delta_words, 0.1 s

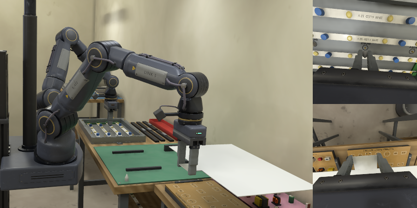R 100 317 956, 0 100 0, -35 0 94, 59. L -226 415 1914, 0 100 0, -34 0 94, 12. Base. Camera 465, 1 15 99, 100 -6 0

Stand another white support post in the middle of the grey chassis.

R up 1 tipaway 0 close 10 L left 1 down 20 tipaway 0 close 12 B500500500
